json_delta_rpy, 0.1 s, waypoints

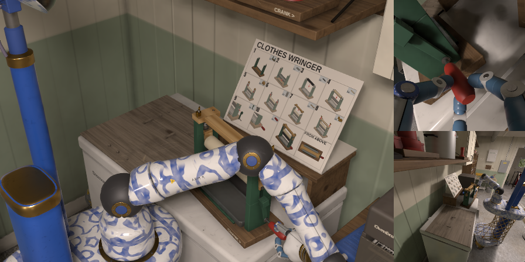R 427 -224 65, 33 84 -43, 30 -53 -79, 23, tips 0 -17 146, 18 11 146, -17 11 146. Base. Camera -436 -832 1121, 55 62 -56, 74 -67 -1

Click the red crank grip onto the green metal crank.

{"arm": {"position": {"x": 2.4, "y": 11.6, "z": -0.1}, "rotation": {"roll": -0.4, "pitch": 0.6, "yaw": 1.2}, "grip": 0.05, "thumb": {"thumb_x": 0.0, "thumb_y": 2.5, "thumb_z": -0.9}, "index": {"index_x": -12.3, "index_y": -4.6, "index_z": -5.9}, "middle": {"middle_x": 10.8, "middle_y": -2.3, "middle_z": -4.7}}, "base": {"forward": 0.0, "left": -0.1, "turn_left": 0.0}}
